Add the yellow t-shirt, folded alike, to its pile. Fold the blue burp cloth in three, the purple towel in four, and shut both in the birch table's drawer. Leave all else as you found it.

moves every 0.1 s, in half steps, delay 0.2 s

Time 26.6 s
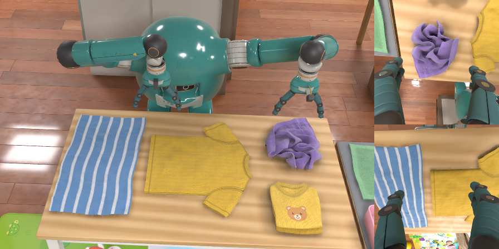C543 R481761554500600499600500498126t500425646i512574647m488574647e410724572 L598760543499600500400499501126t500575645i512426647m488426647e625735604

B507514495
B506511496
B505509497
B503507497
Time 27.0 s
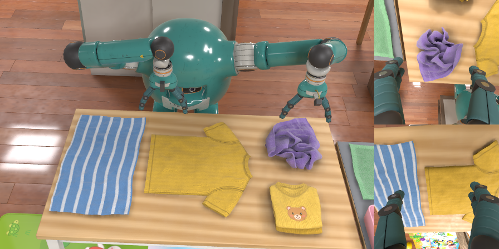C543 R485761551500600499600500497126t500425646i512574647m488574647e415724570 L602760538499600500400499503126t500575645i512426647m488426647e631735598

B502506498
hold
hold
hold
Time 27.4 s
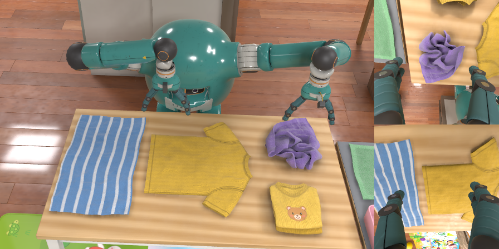C543 R488761550500600499600500496126t500425646i512574647m488574647e418724569 L604760536499600500400499504126t500575645i512426647m488426647e634735595

hold
hold
R500504500500494500500t500501500i500499500m500499500 L488500504500494500500t500498500i500502500m500502500
R497508501500490500500t500510500i500490500m500490500 L474500507500486500500t500490500i500510500m500510500
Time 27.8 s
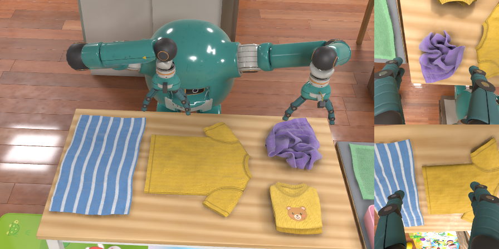C543 R487761550500600499600500496126t500425646i512574647m488574647e418724569 L604760536499600500400499504126t500575645i512426647m488426647e634735595

R496508500500486500500t500512500i500488500m500488500 L466500511500482500500t500488500i500512500m500512500e497504490
R497508501500484500500t500511500i500489500m500489500 L465502513500480500500t500489500i500511500m500511500e498508489
R497510501500484500500t500508499i500490499m500490499 L463504512500478500500t500492500i500511500m500511500e497504490
R496512500500484500500t500507500i500489500m500489500 L461502513500476500500t500493500i500511500m500511500e495500490
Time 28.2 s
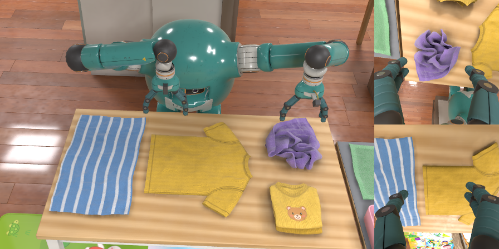C543 R487763550500600499600500505111t500435646i512563647m488563647e417725568 L599760538500600500400500493112t500565646i512436647m488436647e634735594

R495514502500482500500t500506500i500489500m500489500 L456502515500474500500t500494500i500511500m500511500e494500487
R497514503500480500500t500506500i500488500m500488500 L456504515500474500500t500494500i500511500m500511500e493502485
R497514503500478500500t500507500i500489500m500489500 L454506515500472500500t500494500i500511500m500511500e493502485
R495514502500478500500t500507500i500489500m500489500 L453508517500470500500t500493500i500511500m500511500e491500484
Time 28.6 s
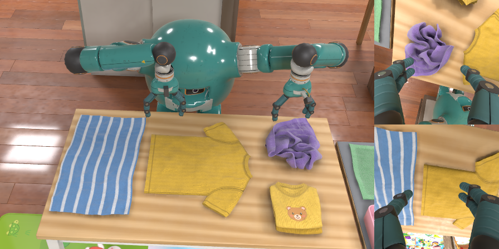C543 R486766550500600499598500518091t500443646i512551647m488551647e416727568 L590760541500600500403500474091t500557646i512449647m488449647e633735592

R496514500500478500500t500508500i500488500m500488500 L453508517500470500500t500492500i500511500m500511500
R496516500500476500500t500509500i500488500m500488500 L451508516501470503500t500491500i500512500m500512500
R495516502500476500500t500509500i500488500m500488500 L453508517501468503500t500491500i500512500m500512500
R494516504500476500500t500509500i500495500m500495500 L452508518500466500500t500491500i500505500m500505500
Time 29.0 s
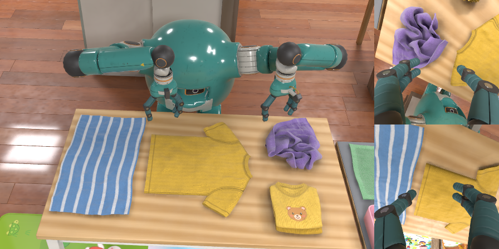C543 R485769551500600499594500535070t500451646i512538647m488538647e415730567 L579762545501600500412500453071t500549646i512461647m488461647e631735588

R495516502500474500500t500509500i500495500m500495500 L452510518500466500500t500491500i500506500m500506500
R493518502502474501500t500512500 L452510518500466500500t500489500
R495518502502474501500t500503499i500497499m500497499 L457512518500464500500t500499499i500502499m500502499
R495518502500474500500t500513497i500488497m500488497e491508501 L457512518499464502500t500491498i500509498m500509498
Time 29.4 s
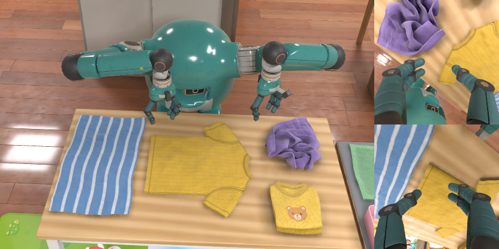C543 R484772551500600499585500552051t500462646i512530647m488530647e413733566 L569764549500600500426500432052t500538646i512470647m488470647e628733585

R495516502500474500500t500502500i500499500m500499500 L459514519499464502500t500496500i500501500m500501500
R495516502500472500500t500512498i500493499m500493499 L459514519500464500500t500492499i500504499m500504499e484494481
R495518502500472500500t500500501i500505501m500505501 L461516518500464500500t500485497i500509498m500509498e484496481
R495518502500474500500 L464520516499464502500t500499500i500497500m500497500
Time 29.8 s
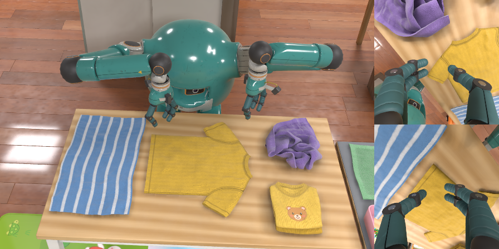C543 R483776552500600500573500568035t500471645i512524646m488524646e412735566 L559767553500600500447500415039t500531645i512475646m488475646e625731582

R495518502500474500500t500496501 L464520516499466502500
R495516502500474500500 L464522516502466501500
R493516502500476500500 L466524517502466501500e481504476
R493516502500476500500 L468524516500466500500
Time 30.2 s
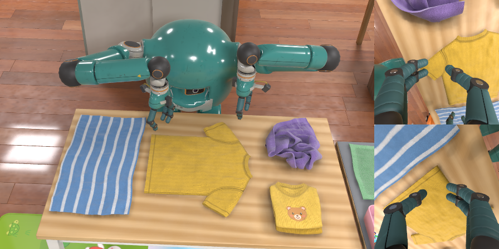C543 R482780552500600500557500582038t500472645i512527646m488527646e410738565 L551771557500600500472500404036t500527645i512474646m488474646e621730578

R495516502500476500500 L471526515500466500500
R495516502500476500500 L471528515499468502500
R495516502500476500500 L473528515499470502500
R497516503500478500500 L475526514500470500500
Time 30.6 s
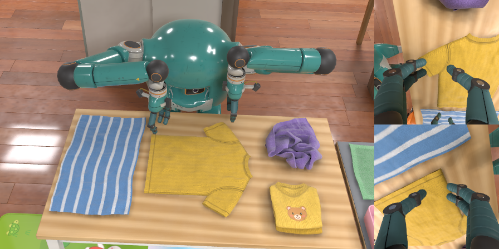C543 R480784553500600500541500591039t500471645i512528646m488528646e409741565 L544777560500600500497500400040t500529645i512472646m488472646e617730574

R497514501500478500500 L476526512500470500500e482510478
R496512500500480500500 L479526511500472500500
R496512500500482500500e495504502 L481526510499474502500
R497512503500482500500e495502502 L483524511499476502500
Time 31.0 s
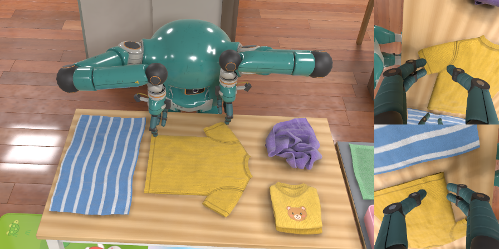C543 R479787553500600500525500597039t500471645i512528646m488528646e407744565 L538783563501600500520500402040t500529645i512472646m488472646e613730570

R497510503500482500500 L485524511500478500500
R496510500500484500500 L486522510500480500500
R497510501500486500500 L488520508500482500500
R497508501500488500500 L491518507502484501500
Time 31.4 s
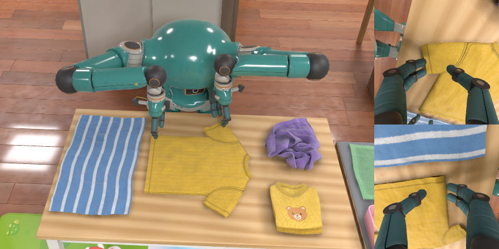C543 R479790553500600500511500599039t500471645i512528646m488528646e406745565 L535788566500600500537500407040t500529645i512472646m488472646e610730567

L494510504502490501500
hold
hold
R500508500 L500508500
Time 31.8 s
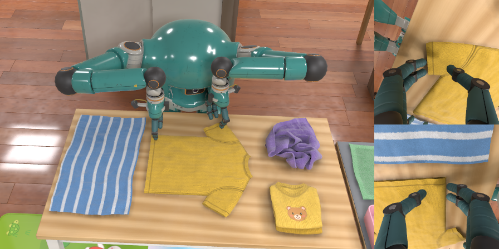C543 R478791553500600500505500600039t500471645i512528646m488528646e406747565 L533791567500600501546500411040t500529645i512472646m488472646e608730566

R502516501 L500516500
R502518501 L499520502
R500516500 L499520502
R500516500 L500520500
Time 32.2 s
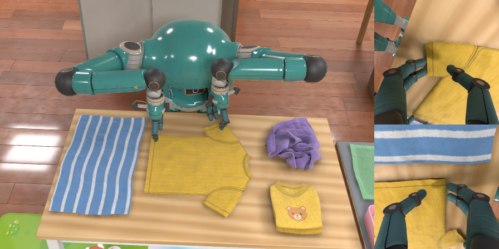C543 R478793553500600500505500600039t500471645i512528646m488528646e406748565 L533793567500600501546500411040t500529645i512472646m488472646e607731565

R500518500500498500500 L500520500
R500518500 L499520502
R500516500 L499518502
L499512502
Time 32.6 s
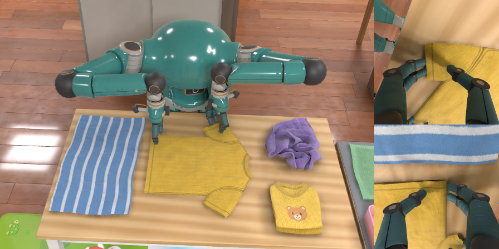C543 R478797553500600500504500600039t500471645i512528646m488528646e405750565 L533798567500600501546500411040t500529645i512472646m488472646e607733564

hold
R500500500
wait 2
R500504500 L501504498
R500508500 L501506498
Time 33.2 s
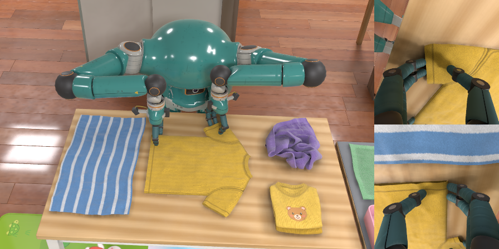C543 R478798553500600500504500600039t500471645i512528646m488528646e405751564 L533800568500600501546500411040t500529645i512472646m488472646e607734563

L500506500
hold
R500506500503500499500 L500504500500500500500t500501501
Rt500500501 Lm500500501
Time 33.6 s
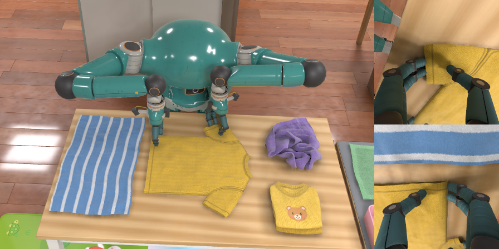C543 R478799553500600499504501600039t500471645i512528646m488528646e405751565 L533800568500600500546500411040t500528645i512472646m488472646e607734563

Rt500503500i500496500m500496500 L500504500500500500500t500497501i500503501m500503501
R501506498496500500500 L501506498496500499500t500496500i500504500m500504500
R501506498491500501500t500504500i500496500m500496500 L501506496493500495500t500495500m500505500
R501506496t500504500i500496500m500496500 L502508494493500495500t500495500i500505500
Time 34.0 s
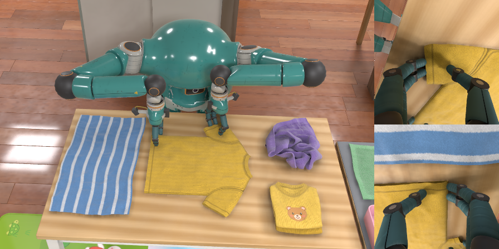C543 R478799553500600498504502600037t500472645i512526646m488526646e405751565 L533800568500600499546499411038t500528646i512473646m488472647e607734563

R501508492t500504500i500496500m500496500 L505508493t500495500m500505500
R500508489t500504500 L505508491t500495500i500504500
R500508489t500504501i500496501m500496501 L508508490t500495500i500504500m500504500
R500508489t500504501m500496501 L508508490t500495500m500504500
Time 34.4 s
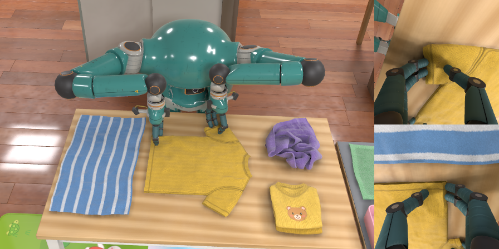C543 R479799553500600495504505600030t500476645i512524646m488523646e405751565 L533800567502600496546495411029t500522646i512476646m488476646e606733563

R499508487t500504500i500496500 L505508491t500495500i500504501m500504501
R499508487t500505500i500495500m500495500 L505506491t500495500i500504501
R500508489t500505500i500495500m500495500 L506506489t500495500m500504501
R499508491t500504500i500495500 L505508491t500495500i500505500m500505500
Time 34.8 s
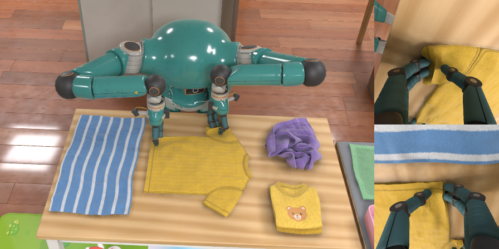C543 R478799551500600496504504600022t500482645i512521647m488521647e405751564 L534800565502600496546495411020t500516646i512479646m488479646e607734563

R499508491t500504500i500495500m500495500 L505508493t500495500i500505500m500506500
Rt500504500i500495500m500495500 L505508493t500495500i500505500
R500506496t500504500i500495500m500495500 Lt500495500i500505500m500505500
Rt500504500i500495500m500495500e501494503 L503506497t500495500i500505500m500505500
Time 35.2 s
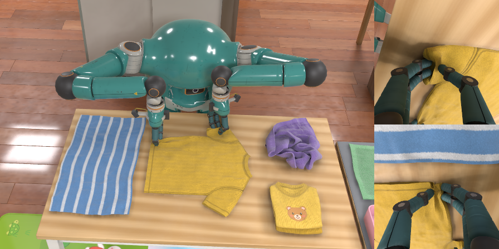C543 R478799549500600495504505600012t500487645i512516646m488516646e405751564 L535800564502600496546495411010t500510646i512484647m488483647e608734564

Rt500504500i500495500m500495500 Lt500495500i500505500m500505500
Rt500504500i500495500m500495500 Lt500495500i500505500m500505500
R500506500500500500500t500504500i500495500m500495500 Lt500495500i500505500m500505500
Rt500499500i500495500m500495500 Lt500500499i500506500m500506500
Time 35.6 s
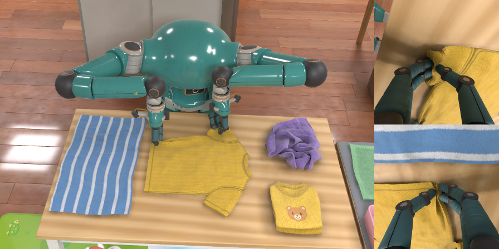C543 R478799549500600495504505600004t500491645i512511647m488512647e405750564 L535800564502600495546495412000t500505646i512488647m488488647e608734564

Rt500499500i500494500m500494500 Lt500501499i500506499m500506499
Ri500493499m500494499 Li500507499m500507499
Ri500493499m500493499 Li500507499m500507499
Ri500493499m500493499
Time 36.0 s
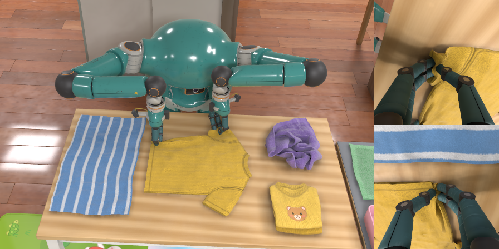C543 R478799549500600495504505600001t500490646i512508647m488508647e405750565 L535800564502600495546495412000t500507646i512491647m488491647e608734564

Rm500493499 Li500507499m500507499
Rt500513494i500489495m500489495 Lt500493497i500506497m500506497
Rt500526486i500480489m500480489 Lt500480490i500516492m500516492
Rt500535477i500473483m500473483 Lt500469480i500524485m500525485
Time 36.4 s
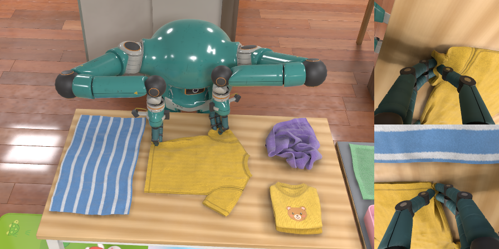C543 R478799549500600495504505600000t500488646i512505648m488505648e405750565 L535800564502600495546495411000t500509646i512494648m488494648e608734564

Rm500475484 Lt500466477i500527484m500527484
Lt500467477
Rt500532479
hold
L501500498502500501500
R498502499502500501500 L501490498504504501500
R498500499504500501500 L501480496504508501500
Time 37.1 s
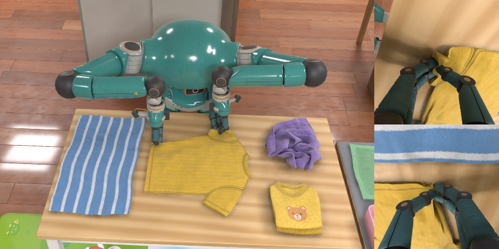C543 R479799549500600494504506600000t500491645i512503647m488502646e405750565 L535800564502600495546495412000t500507645i512496647m488494647e608734564

R498498499506500500500 L500476494504508501500
R499494497506500500500 L499476491504508501500e505488508
R500492496504500500500 L500476489506510502500
R501492496506500500500 L500474487506512502500
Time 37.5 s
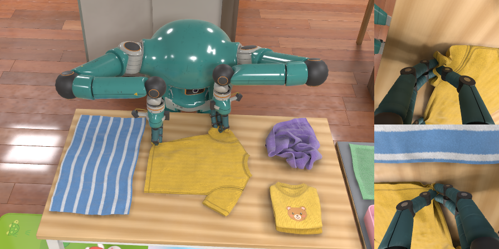C543 R478798549500600497504503600000t500492645i512503647m488502646e406750564 L535797563501600498542497409000t500507645i512496646m488494647e609734565

R500492496509500499500 L499474485504514500500
R498490493509500499500 L499472480507514498500
R498490493509500499500 L498472476507516498500
R501490492511500500500 L498474471508516501500
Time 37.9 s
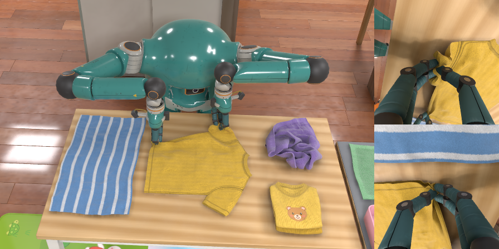C543 R478797548500600502504498600000t500492645i512503647m488502646e406750564 L535791560500600501534501406000t500507645i512496646m488494647e609733566

R502490490513500500500 L499476470508518501500
R500490489511500500500 L499480470508518501500
R499492491511500500500 L497484469508520501500
R499494491513500500500 L497486467510522502500
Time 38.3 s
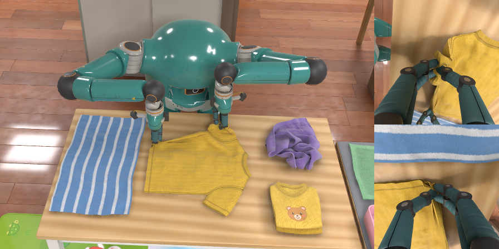C543 R478794546501599510504490599000t500492645i512503647m488502646e408750563 L535785554500600508522507403000t500507645i512496646m488494647e607733564

R500496489513500500500 L498488465510522502500
R499496487511500500500 L498490465512522502500
R500496489511500500500 L498492465511522504500
R499500491513500500500 L497498463509524504500
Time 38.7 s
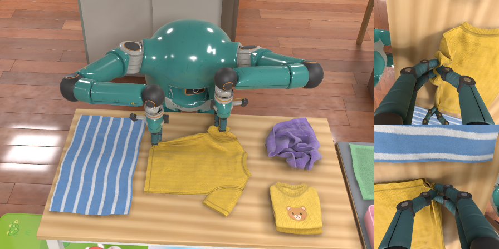C543 R478793544501598519504481598000t500492645i512503647m488502646e410751561 L534782547501599515506515401000t500507645i512496646m488494647e604735561

R499502491513500499500e511498493 L498504461511524500500
R499502491513500499500e510492497 L497508463511524498500t500468478e463506480
R499502491515500501500e512492496 L497512463512524496500e458502480
R501504492515500501500e513494494 L497514463511524493500e455496483
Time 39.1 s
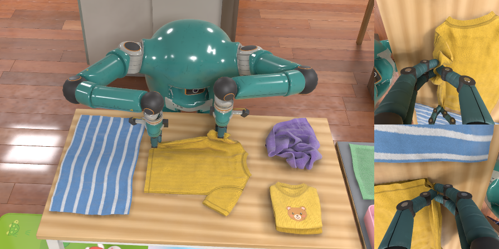C543 R478792542501596529504471596000t500492645i512503647m488502646e413752560 L534781539502597523488523404000t500506645i512496646m488494647e598738557

R501506492513500499500e512498496 L498520465511522493500e454496485
R498504493511500498500e510496497 L497518469509520493500e457492490
R498504495511500500500 L497518473508518495500e460494492
R500504496511500500500e510498495 L498520476508518496500e464494493
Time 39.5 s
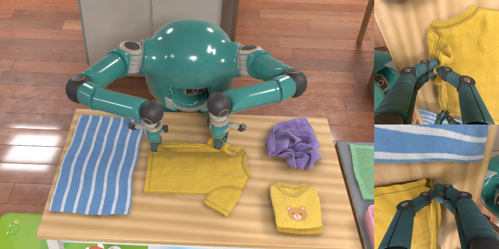C543 R478793541502592539503461592000t500492645i512503647m488502646e415750559 L533784531511594531472533410000t500506645i512496646m488494647e589737553

R500508496511500500500 L498522478509516499500e466496494
R500506496508500501500 L497524480509514499500e466498494
R500508496508500501500 L499526480507514498500e469504492
R501506496509500499500 L498526482505514498500
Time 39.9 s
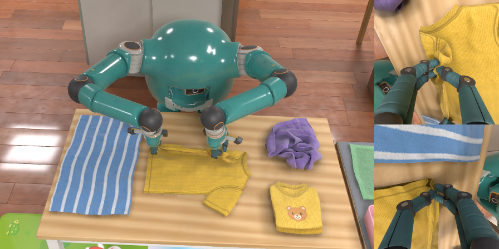C543 R478794540502589546503453588000t500492645i512503647m488502646e418750558 L533789526518592536461540417000t500506645i512496646m488494647e581736552

R501508498509500499500 L499530485507512498500
L500524489504510500500e481510493
R500504500502500501500 L500512496e490498498
hold
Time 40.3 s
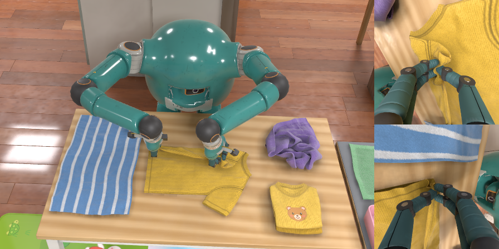C543 R478795539502585552503448585000t500492645i512503647m488502646e420752556 L533795522523589539454545424000t500506645i512496646m488494647e574739550

L500500500500500500500
hold
hold
R500500500489500500500t500528482i500477486m500480488 L499502502492500504500t500471481i500522487m500524486
